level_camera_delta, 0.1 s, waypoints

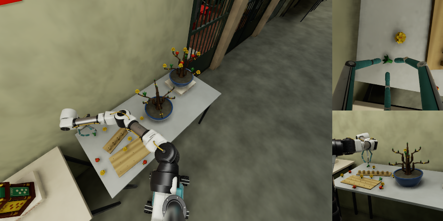R -646 989 396, 0 100 0, 43 0 -90, 48, tips 0 -30 199, 26 15 200, -27 15 200. Base. Head -83 58. Camera 1054, 0 85 53, 100 0 0

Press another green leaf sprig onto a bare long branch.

R502521499500500500501t500500500i500500500m500500500 B500500500 E500500
